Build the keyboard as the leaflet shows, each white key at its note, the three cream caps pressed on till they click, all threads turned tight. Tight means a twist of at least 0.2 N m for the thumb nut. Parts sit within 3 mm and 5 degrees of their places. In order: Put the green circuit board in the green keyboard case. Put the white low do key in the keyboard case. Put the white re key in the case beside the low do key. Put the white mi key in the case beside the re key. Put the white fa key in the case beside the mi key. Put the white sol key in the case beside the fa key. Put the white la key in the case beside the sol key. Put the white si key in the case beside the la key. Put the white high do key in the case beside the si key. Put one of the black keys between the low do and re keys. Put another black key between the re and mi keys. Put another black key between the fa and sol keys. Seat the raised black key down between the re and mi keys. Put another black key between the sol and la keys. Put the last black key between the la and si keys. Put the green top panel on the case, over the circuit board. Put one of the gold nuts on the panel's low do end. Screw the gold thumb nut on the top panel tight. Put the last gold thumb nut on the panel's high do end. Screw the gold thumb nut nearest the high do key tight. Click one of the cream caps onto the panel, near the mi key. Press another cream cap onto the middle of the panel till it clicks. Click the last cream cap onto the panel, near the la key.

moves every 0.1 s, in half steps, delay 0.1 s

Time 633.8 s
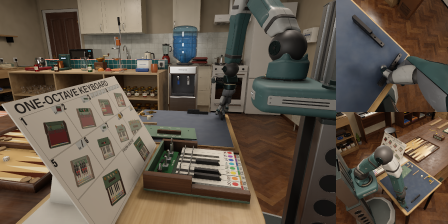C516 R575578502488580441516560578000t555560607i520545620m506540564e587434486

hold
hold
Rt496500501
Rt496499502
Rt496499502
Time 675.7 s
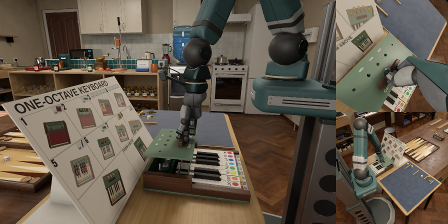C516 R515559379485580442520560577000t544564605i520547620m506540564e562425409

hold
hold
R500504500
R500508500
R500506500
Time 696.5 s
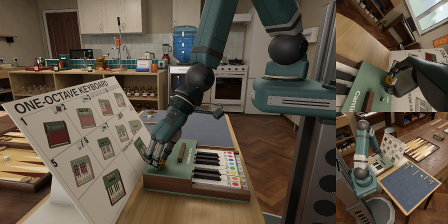C516 R496567367478596518438500422023t514529624i524571625m506565625e553435401

Ri500501500m501507500
Ri500497500m501502500
Rt501499500m500499500
Rt501499500i500498500
Rm500499500
hold
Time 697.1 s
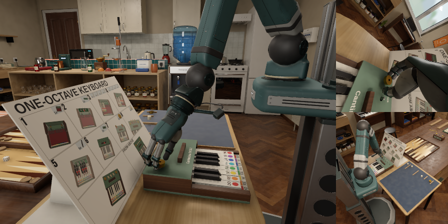C516 R496567367478596518438500422033t515523624i524571625m506571625e553435401

hold
R500500500494510495500
R498502501489518491500
R498504501486526487500
R498504501483528486500
R496502499483530484500
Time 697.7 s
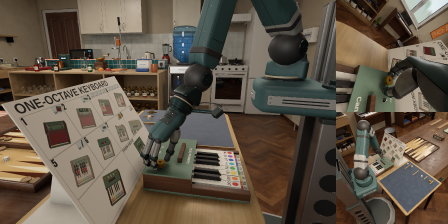C516 R497567366487598512428499431033t515523624i524571625m506571625e553435401

R496502499483530486500
R496504499484528488500
R496504499487524489500
hold
R501500502498504499500
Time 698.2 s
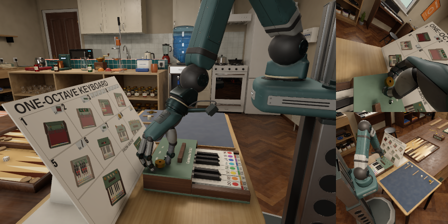C516 R496568365500600500413500450033t515523624i524571625m506571625e552436401

R501500502
hold
hold
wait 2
R508500485500496500500
R518498476500494500500
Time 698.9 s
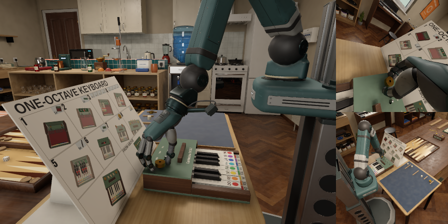C516 R496568366500600500413500451033t515523624i524571625m506571625e551436401

R522498490
R520500513
R509500524500504500500
R497500526499506498500
R489502528501508498500m499494499
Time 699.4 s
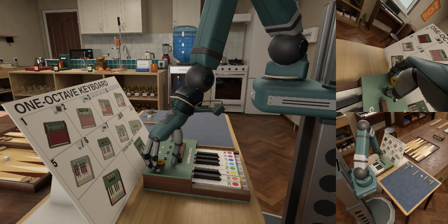C516 R500568365499600500414499449036t515523624i524571625m507577626e553435401

R486502529502506499500m499492498
R478502519500506500500m499493498
R470500504i498494499m500498499
R468500489i499494499m500501500
R473500479500498500500i500498500m500502501
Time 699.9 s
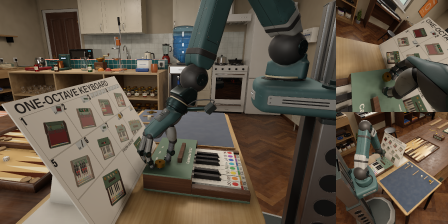C516 R495568369500600500411500454033t515523624i524572625m506569624e551436403

R489500476500496500500i500501500
R505498476500494500500
R513498473500494500500
R515498473500494500500t505505500
R520498484499494502500t507508500
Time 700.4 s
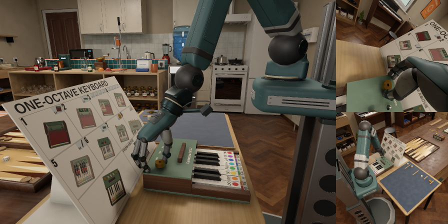C516 R493568364501600500413501450039t510517625i524571625m506571625e551437401

R529498498t506509499
R531500514500500500500t504508499
R525500522t500501500
R510500526500504500500t498498500
R496500528500506500500
